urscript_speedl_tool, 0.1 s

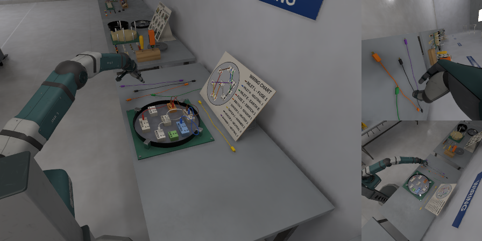R -228 629 1116, 51 84 20, -37 0 93, 12, tips 15 28 125, 15 66 125, 6 44 74. Base. Camera 766, 0 65 76, 100 0 0

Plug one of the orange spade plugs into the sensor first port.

speedl(in_tool([0.232, 0.046, -0.026, -0.15, -0.01, -0.20]), a=5)
rq_move(220)
set_thumb([0.000, 0.000, 0.000])
set_index([0.000, 0.000, 0.000])
set_middle([0.000, 0.000, 0.000])
set_base([0.000, 0.000, 0.00])
